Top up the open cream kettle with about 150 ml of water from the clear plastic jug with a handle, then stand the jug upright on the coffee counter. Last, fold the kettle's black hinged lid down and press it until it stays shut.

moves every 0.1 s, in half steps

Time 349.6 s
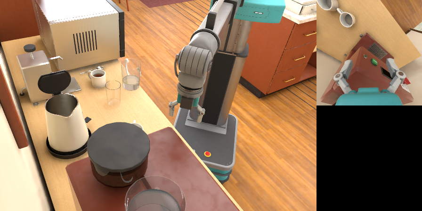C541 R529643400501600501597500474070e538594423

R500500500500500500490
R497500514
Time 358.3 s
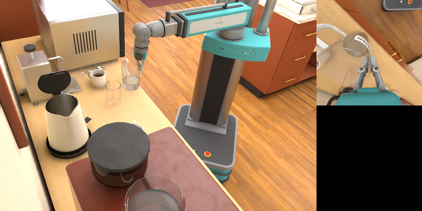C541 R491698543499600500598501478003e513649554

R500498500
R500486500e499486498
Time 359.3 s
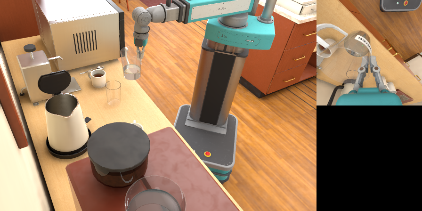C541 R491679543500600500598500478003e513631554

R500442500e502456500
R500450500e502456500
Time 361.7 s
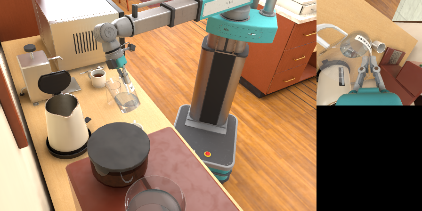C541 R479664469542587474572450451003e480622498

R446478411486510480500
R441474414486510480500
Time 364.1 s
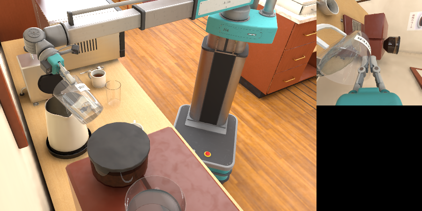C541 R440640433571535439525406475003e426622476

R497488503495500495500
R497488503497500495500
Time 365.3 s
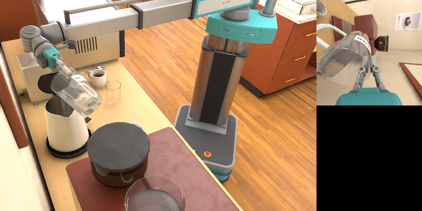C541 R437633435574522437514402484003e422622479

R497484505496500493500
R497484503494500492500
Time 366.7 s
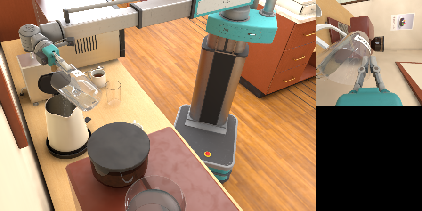C541 R438631437575519437512402485003e421622481

R549546520517494523500
R558554531520492528500
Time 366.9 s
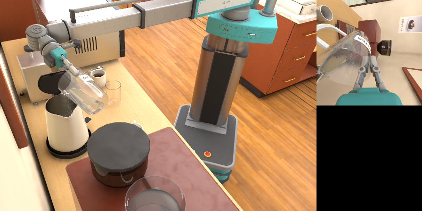C541 R444637439574530440522405479003e426622481

R564558540522492528500
R567556547522492530500
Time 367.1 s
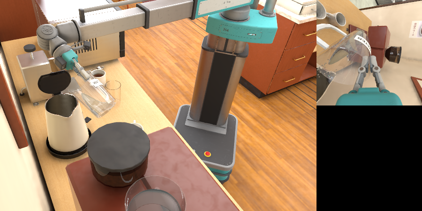C541 R451643444572543446532410472003e434622483

R569554556522490530500
R571550565522490530500
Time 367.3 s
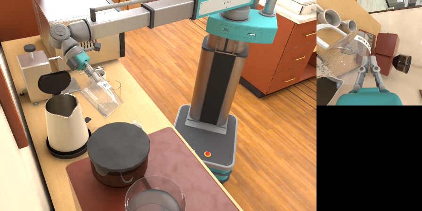C541 R458649450568555452543417466003e443622486

R569546572520490528500
R567542578518488527500
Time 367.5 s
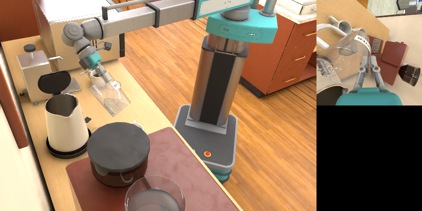C541 R466654458564565459553424462003e453622491

R562538583516488527500
R557534586514488526500
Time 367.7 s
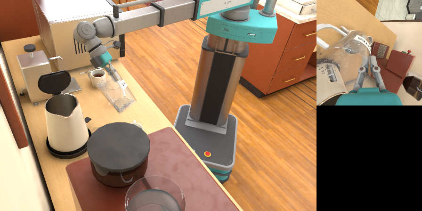C541 R473658467558574466562432460003e462622496

R554530591514488526500
R551528595514488526500
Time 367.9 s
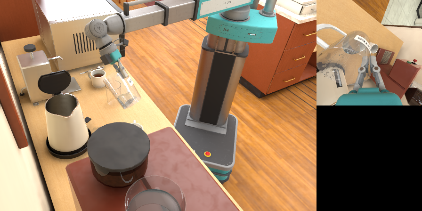C541 R479661477552581472570441460003e471622503

R544526597512490526500
R539524600512488526500
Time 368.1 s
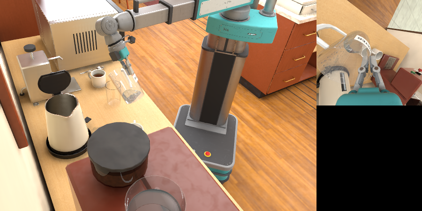C541 R484664488545586478577450460003e480622511

R535524603512488528500
R528522604512488528500
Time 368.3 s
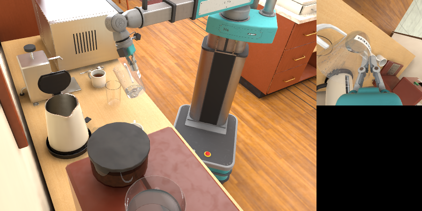C541 R487667499537592484583460462003e488622519

R524520607513488530500
R517516607513488532500
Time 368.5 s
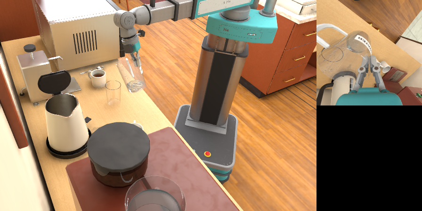C541 R490669511527596490589471464003e495622527

R510512610511488531500
R507510609511488531500
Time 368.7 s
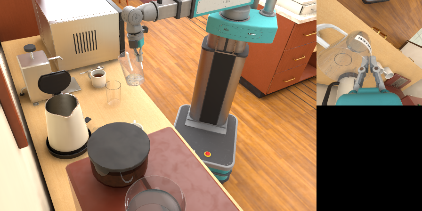C541 R491670523516599494593483468003e503622536

R501508605511488531500
R499502597509488529500
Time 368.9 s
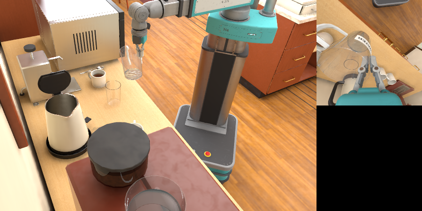C541 R491671534505600498596495472003e509622545

R497500573507490522500
R496498549504494517500
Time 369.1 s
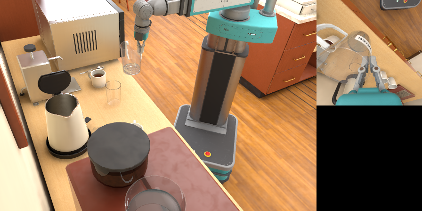C541 R491671541497600500597503475003e514622551

R497500522
hold
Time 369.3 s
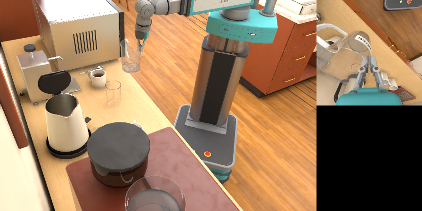C541 R491671543495600501597505475003e515622554

R500500500
hold
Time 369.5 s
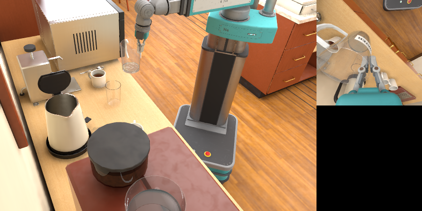C541 R491671543495600501597505475003e515622554

hold
hold
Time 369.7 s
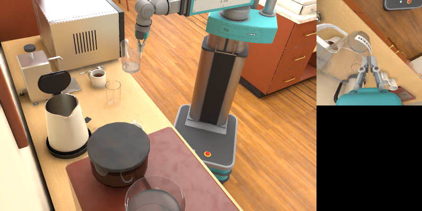C541 R491671543495600501597505475003e515622554

hold
R500504500501500502500e500506498
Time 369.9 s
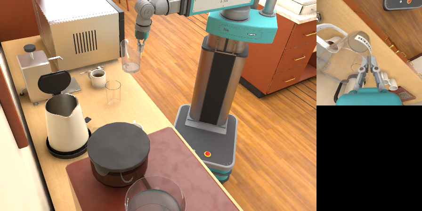C541 R491671543495600501597505475003e515622554

R500518500e500520498
R500534500e500534500
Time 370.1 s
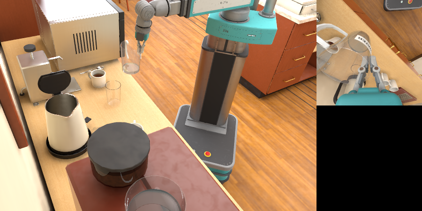C541 R491673543494600501597506475003e516624554

R500548500e498542501
R500556500e498544501
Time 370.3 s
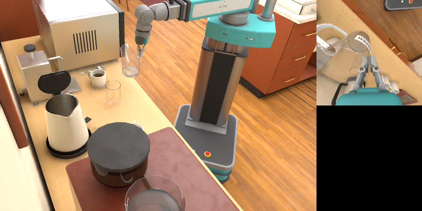C541 R491678543494600501597506475003e516628554

R500556500e498544501
R500556500e498544500
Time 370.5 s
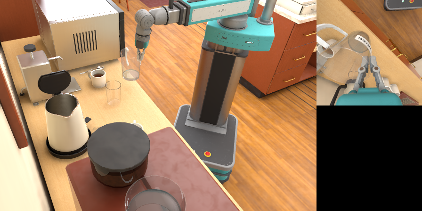C541 R491683543494600501597506475003e515633554

R500554500e498544500
R500556500e500544500
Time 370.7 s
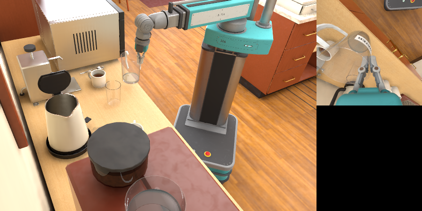C541 R491688543494600501597506475003e515638554

R500556500e498544500
R500552500e500544500
